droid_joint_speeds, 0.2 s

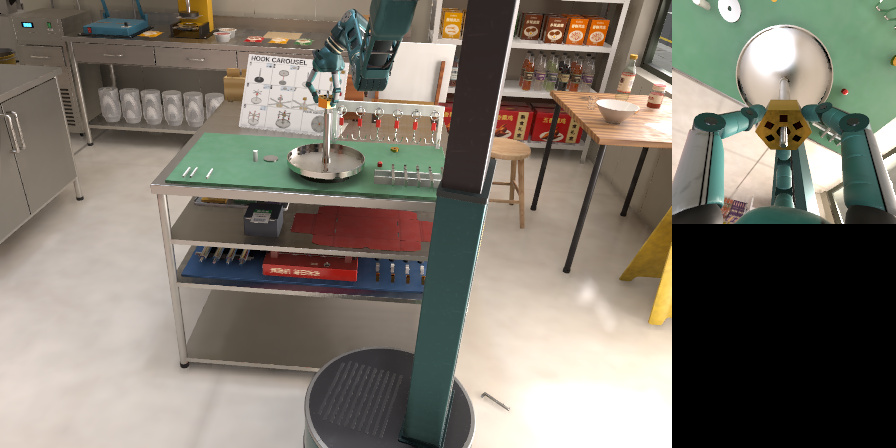R joints 62 34 82 41 -103 115, 374 -394 1062, 0 0 -100, -95 -30 0, 49, tips 0 -33 152, 28 16 152, -30 17 152. Torso joints 835. Base. Camera -189 1199 1558, 27 -83 -49, -94 -33 4

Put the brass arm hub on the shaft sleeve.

[0.00, -0.02, -0.16, -0.03, 0.10, -0.13, 0.77, 0.000, 0.000, 0.000, 0.000, 0.000, 0.000, 0.000, 0.000, 0.005, 0.000, 0.000, 0.000, 0.00]
